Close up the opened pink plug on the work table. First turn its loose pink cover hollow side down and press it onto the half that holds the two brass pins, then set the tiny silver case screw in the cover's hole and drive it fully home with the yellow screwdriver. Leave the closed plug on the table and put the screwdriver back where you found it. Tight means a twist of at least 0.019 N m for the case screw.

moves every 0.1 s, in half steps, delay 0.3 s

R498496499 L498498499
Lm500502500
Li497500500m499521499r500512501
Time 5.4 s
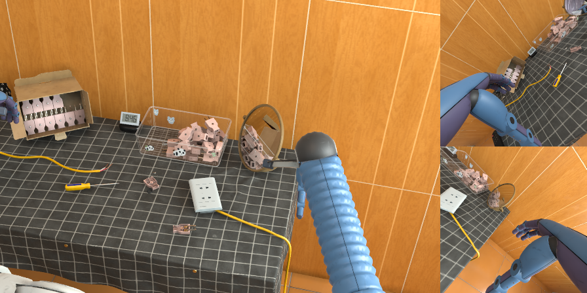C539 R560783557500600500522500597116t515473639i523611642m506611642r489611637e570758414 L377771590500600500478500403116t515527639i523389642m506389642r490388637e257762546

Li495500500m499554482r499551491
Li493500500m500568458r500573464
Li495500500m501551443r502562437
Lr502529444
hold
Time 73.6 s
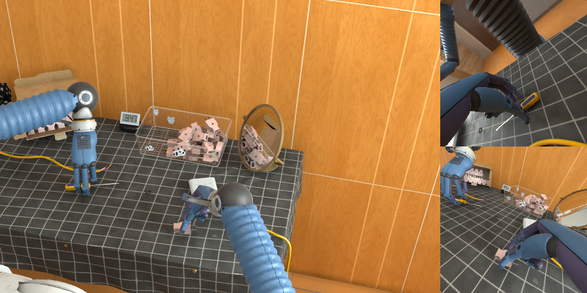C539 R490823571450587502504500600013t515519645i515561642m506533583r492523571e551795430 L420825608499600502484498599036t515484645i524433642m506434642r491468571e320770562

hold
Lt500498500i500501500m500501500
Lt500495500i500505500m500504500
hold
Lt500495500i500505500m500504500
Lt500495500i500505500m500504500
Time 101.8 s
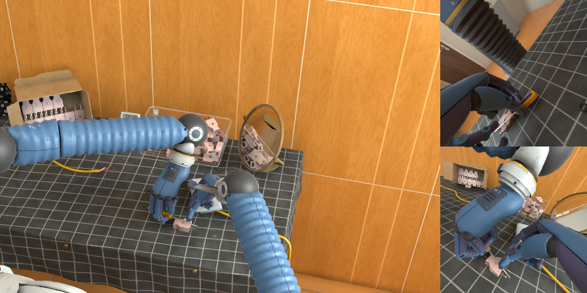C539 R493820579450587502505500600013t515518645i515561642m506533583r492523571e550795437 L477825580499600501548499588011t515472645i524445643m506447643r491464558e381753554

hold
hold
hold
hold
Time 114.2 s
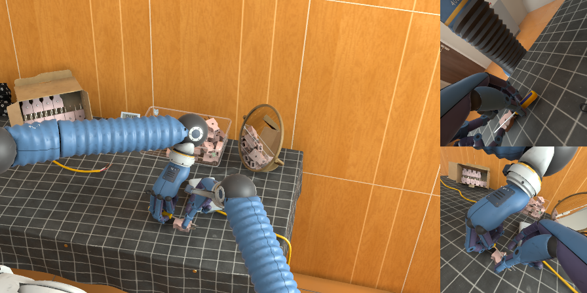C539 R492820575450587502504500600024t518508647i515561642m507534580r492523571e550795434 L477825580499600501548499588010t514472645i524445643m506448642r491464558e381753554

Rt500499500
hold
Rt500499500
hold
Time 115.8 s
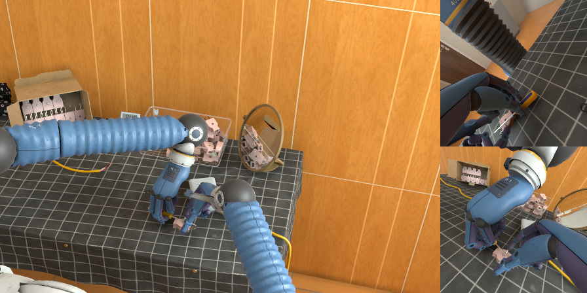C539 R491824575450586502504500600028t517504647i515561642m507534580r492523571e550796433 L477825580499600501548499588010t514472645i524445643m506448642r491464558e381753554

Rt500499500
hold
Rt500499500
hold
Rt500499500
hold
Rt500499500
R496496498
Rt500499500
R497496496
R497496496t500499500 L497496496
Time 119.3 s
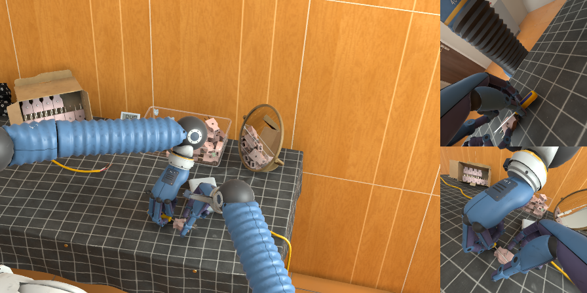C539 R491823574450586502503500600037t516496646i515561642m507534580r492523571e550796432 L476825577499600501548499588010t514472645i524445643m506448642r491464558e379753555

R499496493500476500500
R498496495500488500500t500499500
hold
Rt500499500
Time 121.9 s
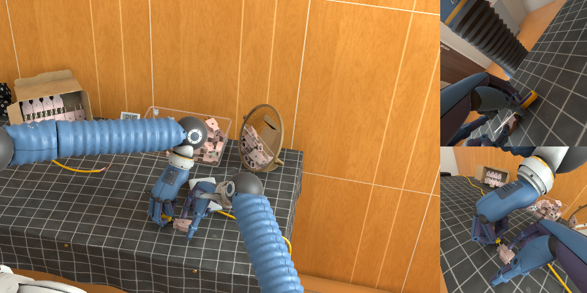C539 R491822572451587490480500598044t515489644i515561642m507534580r492523571e550794437 L476825577499600501548499588010t514472645i524445643m506448642r491464558e379753555

Rt500499500
R498494499t500499500
R498492499
R498490499
R500488500t500499500
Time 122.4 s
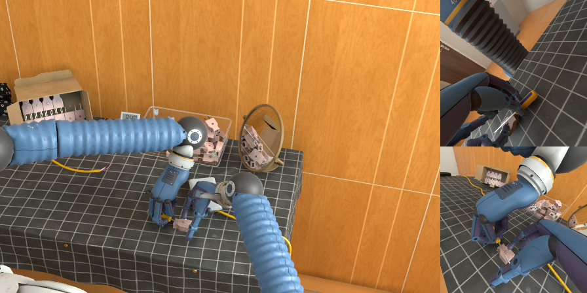C539 R491822572451587490480500598045t515488644i515561642m507534580r492523571e550794437 L476825577499600501548499588010t514472645i524445643m506448642r491464558e379753555

R502486501
R502484501
R502482501t500499500
Rt500499500
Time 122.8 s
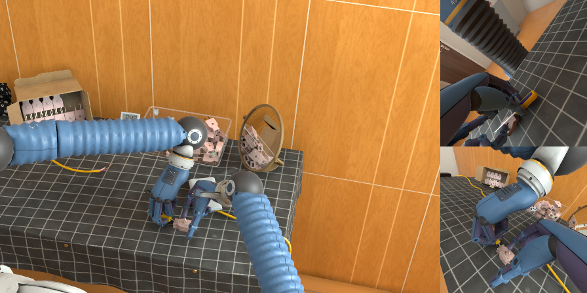C539 R491821572451587490480500598045t515487644i515561642m507534580r492523571e551793437 L476825577499600501548499588010t514472645i524445643m506448642r491464558e379753555

hold
hold
R498496499t500499500
Rt500499500
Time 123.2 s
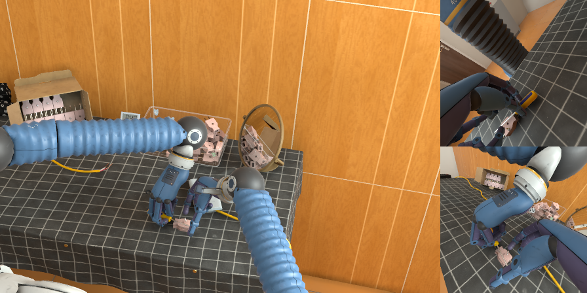C539 R492819573451587490480500598046t515486643i515561642m507534580r492523571e551793438 L476825577499600501548499588010t514472645i524445643m506448642r491464558e379753555

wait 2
Rt500497498i500497500r500508499 L484496506
R498496499501498498500t500501499 L470494512
R496496500502496492500t500505500 L461494517
R495494502502494486500t500507502 L462494515
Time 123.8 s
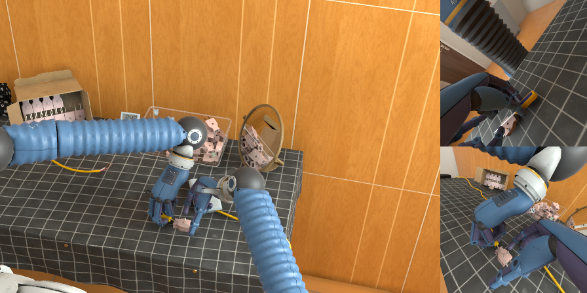C539 R492819573451587490480500598048t515484643i515561642m507534580r492524571e551793438 L476825578499600501548499588010t514472645i524445643m506448642r491464558e379753555

R494492504504492482500t500511500 L462496515
R494492504504492482500t500512500 L462494515
R492494503506492483500t500512500 L462494515e480498510
R492494503506492483500t500509501e504492515 L465494513e483496508
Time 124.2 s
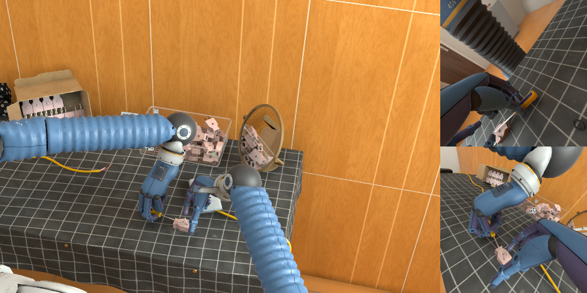C539 R492819573457590489477500597043t515488643i515558642m507534580r492531570e551792439 L469824581499600501548499588010t514472645i524445643m506448642r491464558e372753558

R493494501504492482500t500509501 L479496508
R495494502504492482500t500509501
R492494503504492482500t500511501 L498496499
R492494503504492482500t499511501
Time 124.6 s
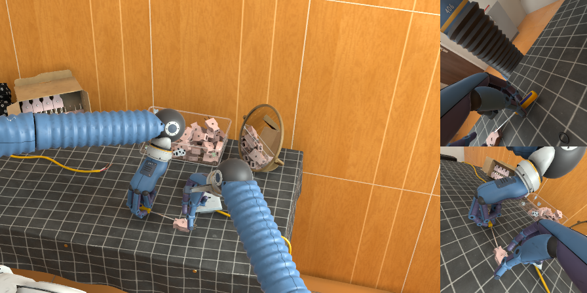C539 R491819574470595490471500596030t515501643i515558642m507535580r492531570e552790442 L462824584499600501548499588010t514472645i524445643m506448642r491464558e365753561

R492494503504492482500t499512501
R493494501504492482500t499512500
R492494503506492483500t499512500
R492496503506492483500t498502500i500496499m500498499r500500499
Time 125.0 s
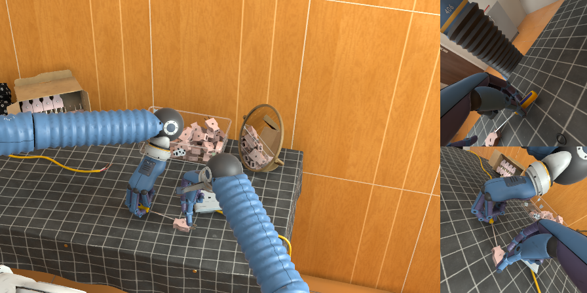C539 R491819575483598492466502594020t516512644i515558642m506536580r492531570e552788445 L462824585499600501548499588010t514472645i524445643m506448642r491464558e365753561

R493496501504492482500t499500500i499500500m500498501r500500501
R493494501504494482500t499503500
R493496501503496488500r500500501
R496496500t498505500
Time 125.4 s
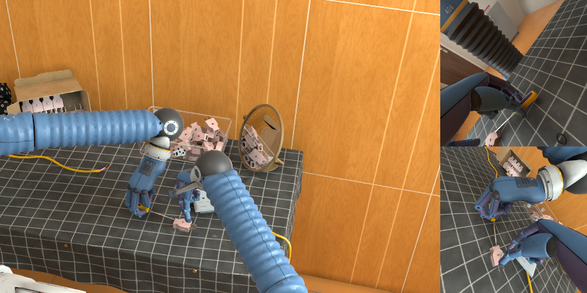C539 R490819576496600495461503592011t516520645i515557642m506535579r492531570e552787448 L462824585499600501548499588010t514472645i524445643m506448642r491464558e365753561

Rt498500500i500499500
Rt499503500i501496499m500499498r500500497
Rt498501500i501500500m500499500r500500499
Rt499500500i500500499m500499501
Rt499503499i500498499m500499500r500501500
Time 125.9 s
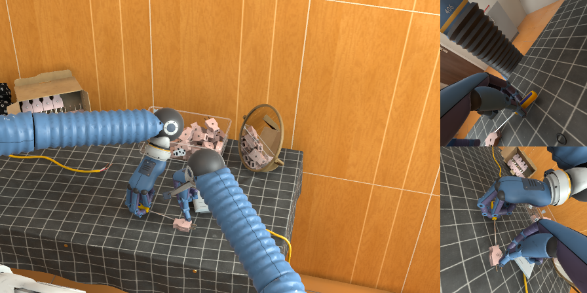C539 R490818576503600496459505591009t516522645i515558642m506535580r492531571e552787449 L462824585499600501548499588010t514472645i524445643m506448642r491464558e365753561

Rm500500497r500501497
Rr500500496
Rt499500499i500503501m500499502r500499502
Rt498499499i499503501m500499502
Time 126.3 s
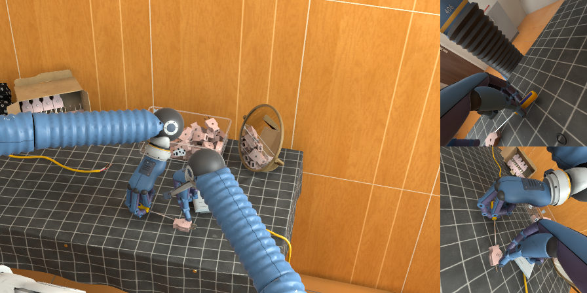C539 R490818576502600496459505591008t516522644i515556641m506535580r492532569e552787449 L462824585499600501548499588010t514472645i524445643m506448642r491464558e365753561

R498500499m500499502
R498506499498500499500t499499499m500499502
R497512501496500500500
R499514502
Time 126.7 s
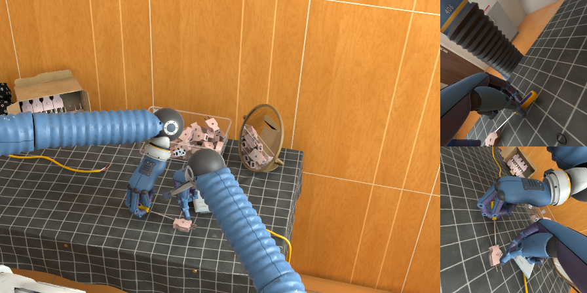C539 R490818576502600496459504591005t516526644i515557642m506535580r492531570e552787449 L462824585499600501548499588010t514472645i524445643m506448642r491464558e365753561

R499510502498502499500
R498502499
hold
hold
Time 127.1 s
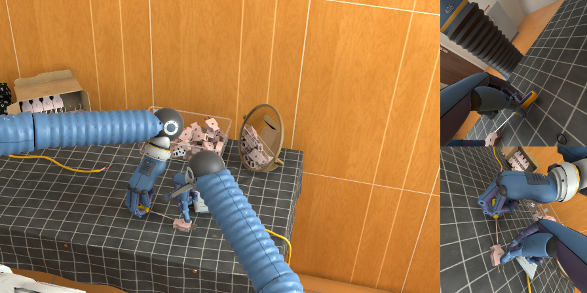C539 R490821577502600494459506591004t516527644i515558642m506535581r492531571e551787450 L462824585499600501548499588010t514472645i524445643m506448642r491464558e365753561

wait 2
R499498497500496500500
R499500497500494500500
R497502496500492500500
R497502496500494500500m500500501
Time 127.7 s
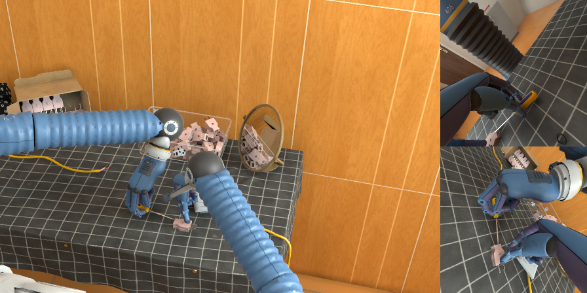C539 R490822577503600494459507591004t517527644i515558642m506535581r492531571e551788450 L462824585499600501548499588010t514472645i524445643m506448642r491464558e365753561

R497498496500496500500
R498496499
Rt499497498
hold
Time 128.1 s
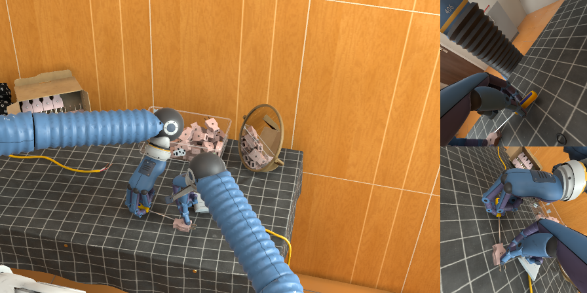C539 R490823576503600494455507589004t517527644i515558642m506535581r492531571e551788450 L462824585499600501548499588010t514472645i524445643m506448642r491464558e365753561

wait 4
R499498497
hold
hold
hold
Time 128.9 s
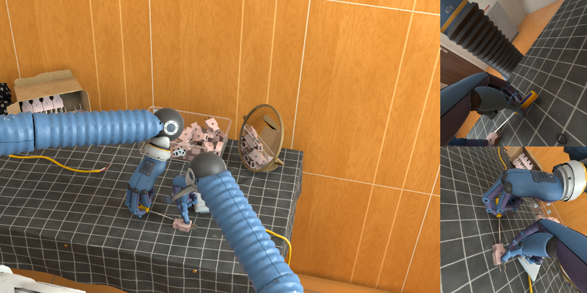C539 R490823576503600494454507589002t517530644i515558642m506535581r492531571e551788450 L462824585499600501548499588010t514472645i524445643m506448642r491464558e365753561

Rt498493499
Rt497492499
Rt497491499
Rt497492498
Rm500500501
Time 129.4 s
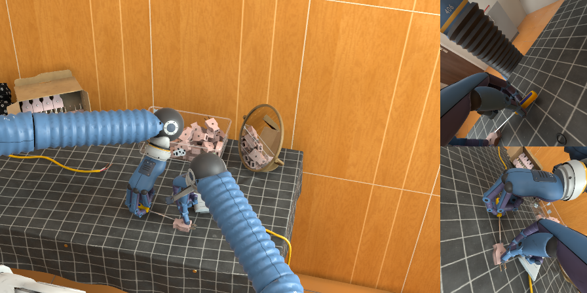C539 R490823576503600494454507589002t517530644i515558642m506535581r492531571e551788450 L462824585499600501548499588010t514472645i524445643m506448642r491464558e365753561

Rt497493498
Rt499501498i500497500
Rt500504498i500495500
Rt500505497
Rt500504497i500495500
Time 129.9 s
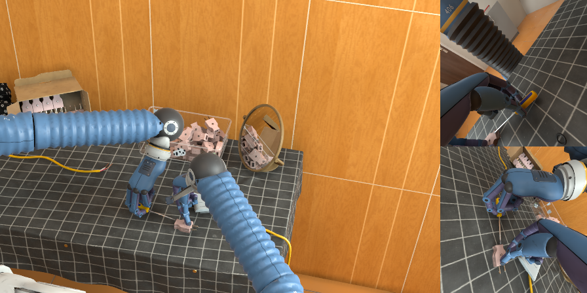C539 R490823576503600494454507589005t515526644i515558642m506535582r492531571e551788450 L462824585499600501548499588010t514472645i524445643m506448642r491464558e365753561

Rt499503497i500495500
Ri500495500
Rt498497498i500493499
Ri500492499
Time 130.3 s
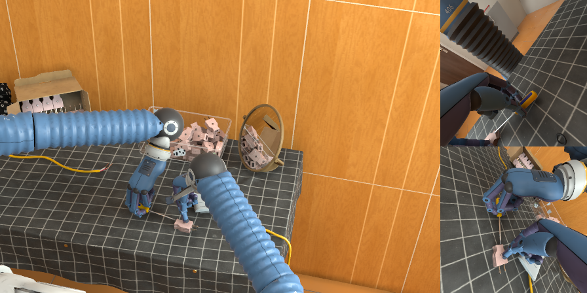C539 R490823576503600494454507589000t517540643i515553643m506535582r492531571e551788450 L462824585499600501548499588010t514472645i524445643m506448642r491464558e365753561

Rt499498498i501495498r500500499
Rt499497498i501496498m499500499
Rm500499499
Rt498498499i500494498m500499498
Rr500501499
Rm500499497
Rt498499500i501494498 Lt502473497i497516492
Rt498500500m500500497r500500499
Ri501494498m500500497
Rt499503499i501494497m500500496r500500498
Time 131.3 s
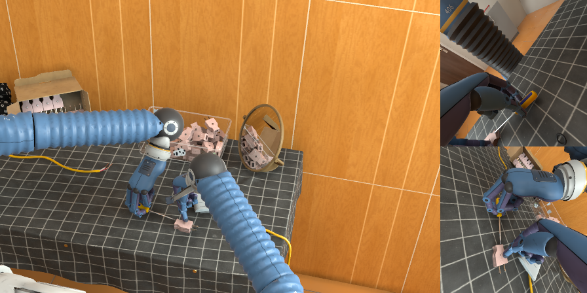C539 R490823576503600494454507589000t517541643i514552643m506535581r492532569e551788450 L462824585499600501548499588010t514472645i524445643m506448642r491464558e365753561

Rt499503499r500501497
Rr500501497
Rt499502499i501495498m500500496r500501497
hold
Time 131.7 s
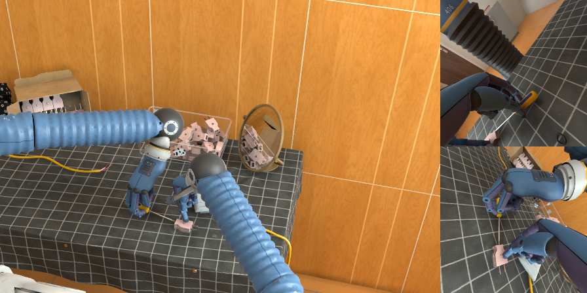C539 R490823576503600494454507589000t517539643i515550643m506535580r492532568e551788450 L462824585499600501548499588010t514472645i524445643m506448642r491464558e365753561

Rt499501499
Rm500500496
Ri500495498
R498492499t499500499 Lt504473497
R498488499m499500497
R500482500i501496499m499500497
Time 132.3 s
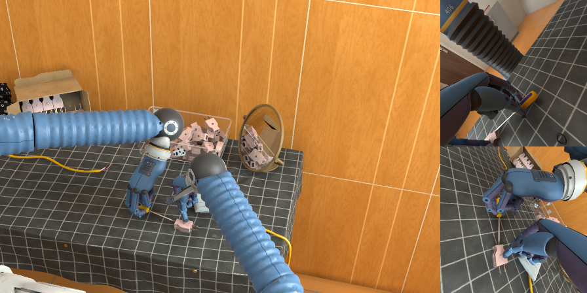C539 R490823576503600494454507589000t517540643i515551643m506535577r491533564e551788450 L462824585499600501548499588010t514472645i524445643m506448642r491464558e365753561

R498480499m499500497
R498484499t499499498m499500497
hold
Rt499498498i500496498m499500499r500500501
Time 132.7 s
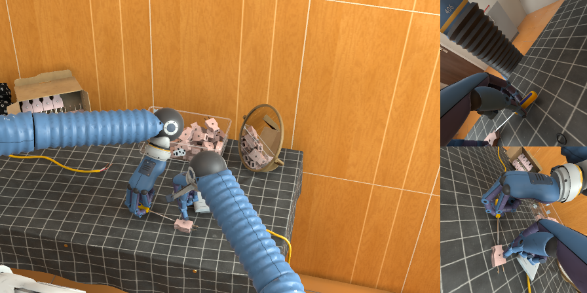C539 R490821576503600494455507589000t517540643i515552643m506535576r491533564e551787450 L462824585499600501548499588011t514472645i524445643m506448642r491464558e365753561

Rt499496499i500497499m499499501r500499502
Rm499499502r500499503
Rt499496498i501496498
Ri501496498m499500501
hold
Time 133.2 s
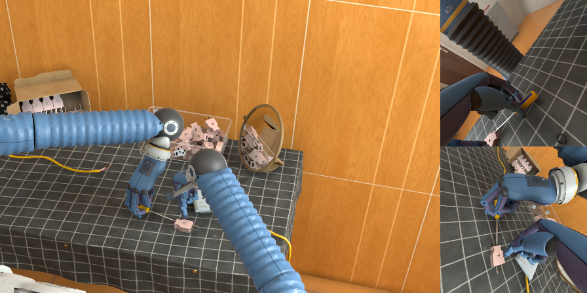C539 R490820576503600494454507589000t517541643i515553644m505535575r492533565e551787450 L462824585499600501548499588011t514472645i524445643m506448642r491464558e365753561

R498494499i502495498m498500500r500500499
R496486498t498491499i501498499m498500500r500500501
R496476498t498483500i501504500m498500502r500499502
R498474499t498478500i500508500m498500503r500500503
R498478499r500500503
R499486497i500506500m499500503r500500502
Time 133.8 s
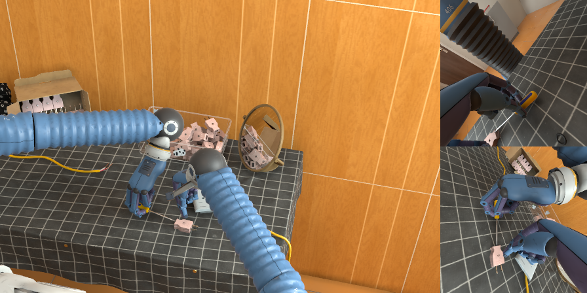C539 R490820576503600494454507589000t518542642i517553644m503535577r491532567e551786451 L462824585499600501548499588011t514472645i524445643m506448642r491464558e365753561

Ri500502500
Rt499494499m499500501
R498496499t499495499
Rt499496499
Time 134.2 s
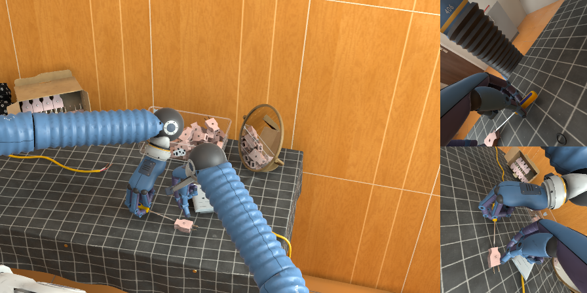C539 R490816576503600494454507589006t517527644i518562644m502535580r491532570e552785451 L462824585499600501548499588011t514472645i524445643m506448642r491464558e365753561

Lt505473497i497516493m499511494
Ri500499500m499500501
Rt499497500
hold
R496498498500508500500t499494500i502503500m499500500 L496496500
R495500497500522500500t499492500i502506500r499500500 L490494502
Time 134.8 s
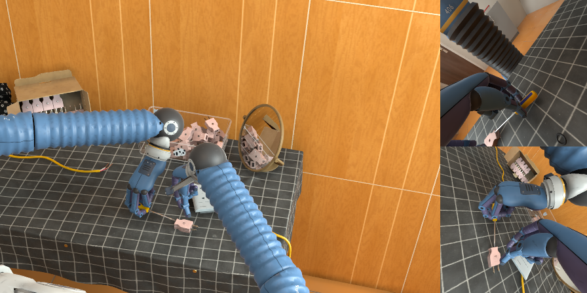C539 R490816576503600494454507589008t516526644i519563644m501535580r491532571e552785451 L462824585499600501548499588011t515472645i525445643m505448642r491464558e365753561

R491502496501532498500t500493500i502507500 L487494505
R491502496501536498500t500495500i500505500 L485494504e501492503
R491502496503536499500i499502500 L485494504e498484504
R493504497503536499500i498499499 L484494506e500482504
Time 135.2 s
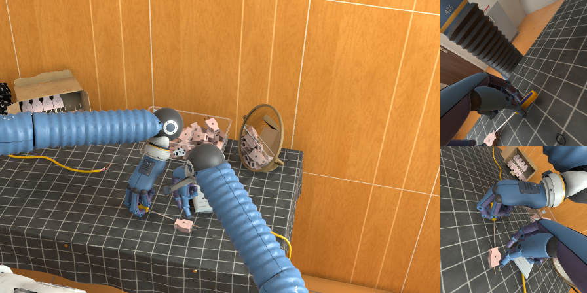C539 R490816576502600493461507592015t515520644i521565644m500535581r491532571e551786451 L461824585499600501548499588011t515472645i525445643m505448642r491464558e364753561

R491504496501536498500i498499499 L487496505e502490501
R491504496500536500500i498499499r499499500 L487494505e503496499
R490502498500536500500i498499500 L487494505
R491502496501536498500 L485494504
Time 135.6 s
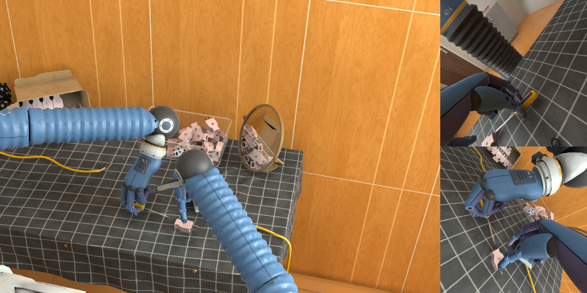C539 R488818575501600494486506599022t515515644i520570644m500535581r490532571e550790450 L458824586499600501548499588011t515472645i525445643m505448642r491464558e362749563

R491504496501536498500m500500501 L485496504
R491504496501534498500 L485494504
R493502497501526498500i499499500 L489494504t502473497m500510495
R495498497501514498500
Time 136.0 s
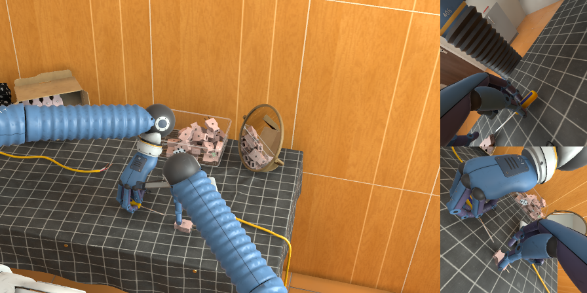C539 R487819575499600494513506599021t515515644i518569643m500534580r489531571e546794451 L456823588499600501548499588011t515472645i525445643m505448642r491464558e360748563

Rr500500499
Ri499499500
L496496498
hold
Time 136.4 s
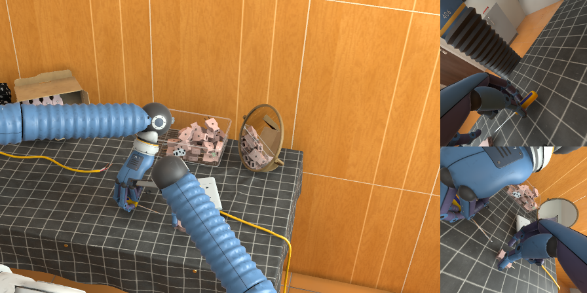C539 R485820574498600495531505595021t515515644i518569643m500534581r489531571e543798453 L454823589499600501548499588011t515472645i525445643m505448642r491464558e358748564

Ri499498499
hold
hold
Ri499499500
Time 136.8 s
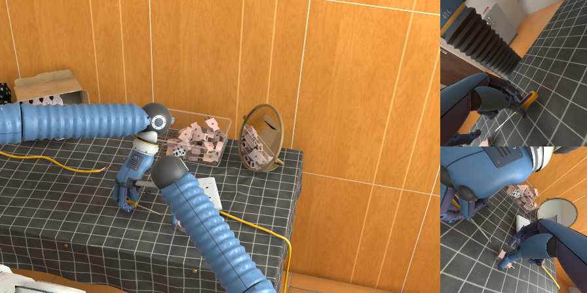C539 R485820574499600495531505595021t515515644i517569643m500534581r489531571e543797453 L454823589499600501548499588011t514472645i525445643m505448642r491464558e358748564

hold
Rr501500500
Ri499499500
L501496498
hold
Ri499498500
hold
R498502499m500501501
R497510496i499498499
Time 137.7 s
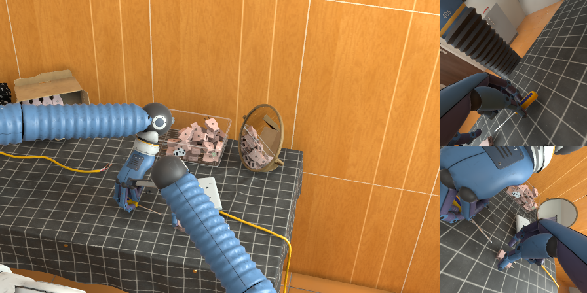C539 R485820574499600495531505595021t515515644i517570643m500534581r490531571e543797453 L454823588499600501548499588011t514472645i525445643m505448642r491464558e358748564

R497518496
R497520496
R497518496m501500501
R500518496i499499500
R499514497
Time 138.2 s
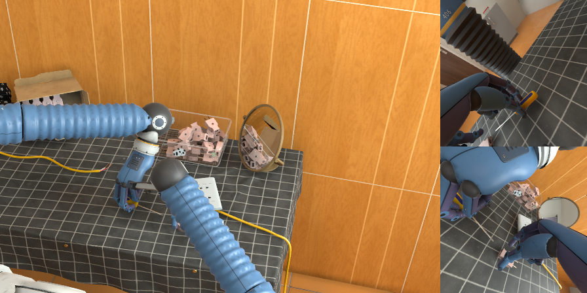C539 R485823574499600495531505595021t515515644i516570643m500534580r490531571e542798452 L454823588499600501548499588011t514472645i525445643m505448642r491464558e358748564

Ri499498500
hold
Ri499498500
Ri499497500
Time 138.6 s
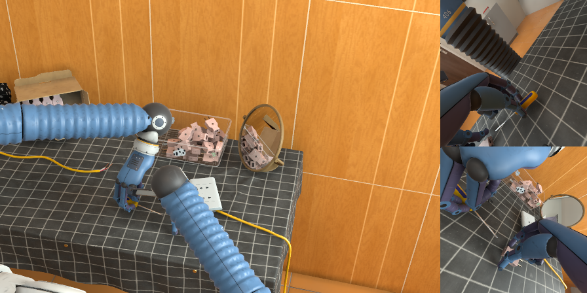C539 R485827574499600495531505595021t515515644i516570642m501534581r490531571e542800450 L454823588499600501548499588011t514472645i525445643m505448642r491464558e358748564

hold
Ri499497500
Rt500501500m501501501r501500500
Rt500505500i500495500 Lt504473497i495517492
Rr501500500
Rt500505500
Rt500505500i500495500
Rt500505500
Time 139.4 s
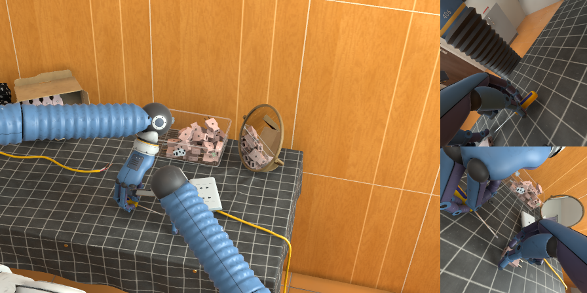C539 R485827574499600496531505595018t515518644i515569643m502533580r491531571e542800450 L454823588499600501548499588011t515472645i524445643m505448642r491464558e358748564

Rt500505500i500494500
Rt500505500m501501501
Rt500504500
Rt500504499i500493499
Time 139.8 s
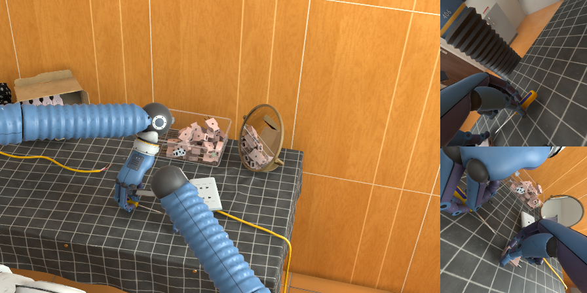C539 R485827574499600496531504595012t515524644i515568643m502533580r491531571e542800450 L454823588499600501548499588011t515472645i523445643m505448642r491464558e358748564

R497502496497500501500t500504499i500493499m501501501
Rt499500500
Rt499501500i500494498m501501500
Rt499506500i500490497m501501497r500501497
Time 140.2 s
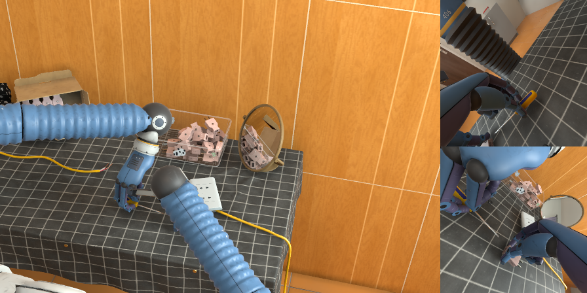C539 R485827574499600496531504595007t515528644i515567643m503533580r491531571e542800450 L454823588499600501548499588011t515472645i523445643m505448642r491464558e358748564

Rt500511500i500489497m501500496r500500496
Rm501500496r500500496 Lt502473497
Rm501500496r500501496
Ri501490497m501500496r500501496
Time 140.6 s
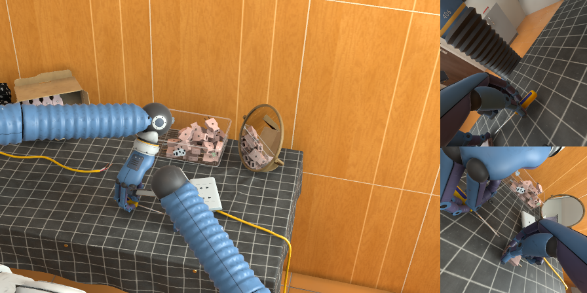C539 R485827574498600495531505595006t515528644i515565642m505534579r491532569e542800450 L454823588499600501548499588011t515472645i523445643m505448642r491464558e358748564

Rm501500496
Rt500508499m501500496r500501497
R499498497m501500496r500501497
R499496497
